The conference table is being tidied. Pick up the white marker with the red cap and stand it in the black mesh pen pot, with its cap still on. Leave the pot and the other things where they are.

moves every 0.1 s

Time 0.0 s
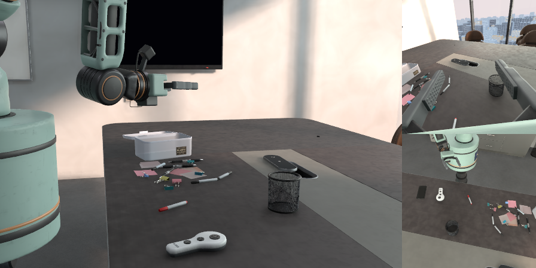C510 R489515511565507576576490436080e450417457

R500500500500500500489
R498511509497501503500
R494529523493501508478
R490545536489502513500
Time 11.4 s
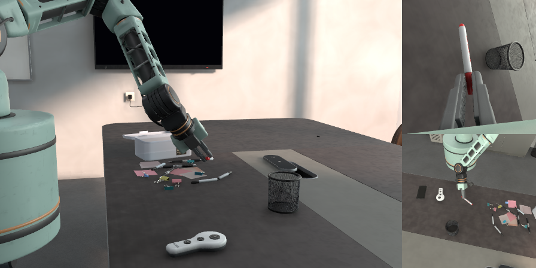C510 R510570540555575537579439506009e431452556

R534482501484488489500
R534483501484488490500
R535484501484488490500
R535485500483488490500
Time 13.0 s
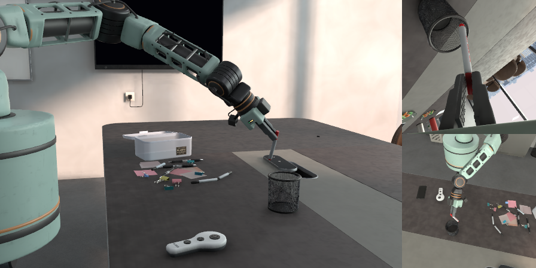C510 R558556541567573511525464590009e435471559

R524499499481488497500
R522500499481488497500
R520502498481488498500e507522497
R518503498481489499500
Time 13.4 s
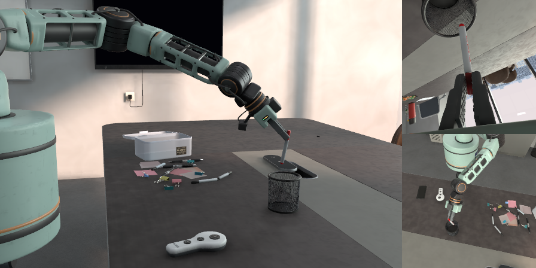C510 R566556540568573503510486599009e438478558

R515503499482489500500
R509502500488492499500
R504500499494496499500
hold
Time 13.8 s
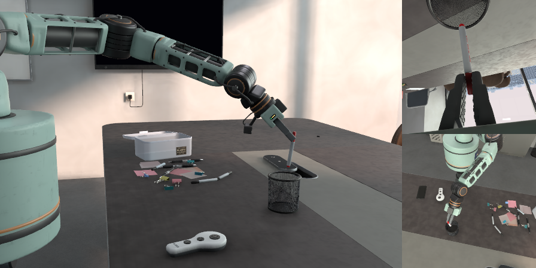C510 R569557540569573499501500600009e440483557

hold
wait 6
R499519499500500501500
R499539499
R500556498e508535493
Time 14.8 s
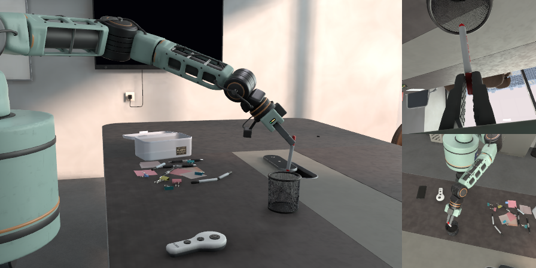C510 R569563540568573499502500600009e441486556

R500557499e506540493
R499551500
R499543500
R500531499
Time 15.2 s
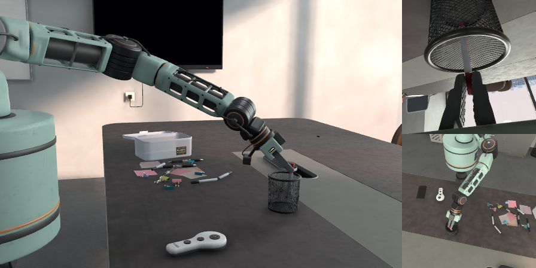C510 R569582540568573499502500600009e443498553

R499521499
R499510500
R499505500
hold
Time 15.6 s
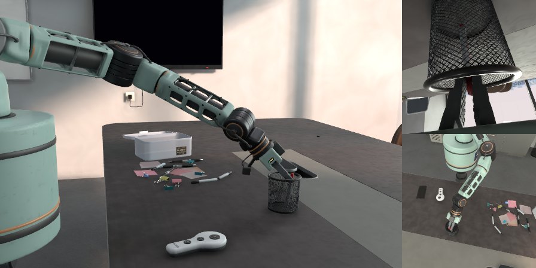C510 R569587540568573499501500600009e443502552

R500500500
hold
R500500500500500500513
hold
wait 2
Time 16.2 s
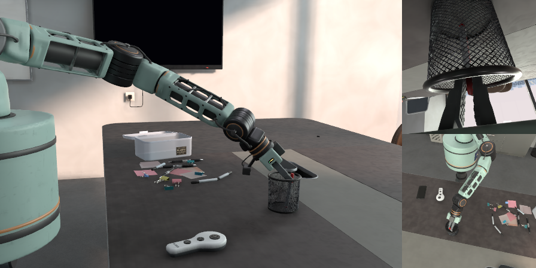C510 R569587540568573499501500600016e443502552

hold
R500499500
R499497500
R493488500
